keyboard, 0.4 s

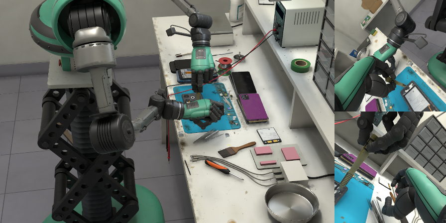R 150 1071 1443, 61 79 8, 78 -62 11, 16, tips 17 25 106, 17 68 107, 6 44 74, -10 41 66, -21 39 60. L 92 996 1539, 4 100 -3, 4 3 100, 5, tips 15 -38 124, 24 -57 125, 6 -58 124, -10 -43 56, -22 -42 51. Base. Camera 1888, -1 58 81, 100 1 0

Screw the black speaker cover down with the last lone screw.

L> d3 s9 i4 x5
